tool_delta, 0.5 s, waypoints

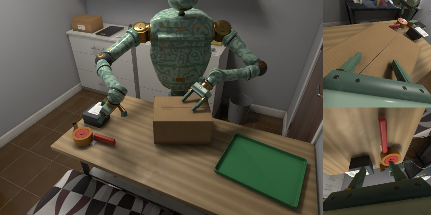R -319 767 959, -48 86 19, -38 -1 -93, 66. L 129 739 1023, -71 58 -40, -49 0 87, 88. Base. Camera 919, -1 60 80, 100 2 0

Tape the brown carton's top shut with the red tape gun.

R510500515500500500500 L495500504500498499500 B500500500
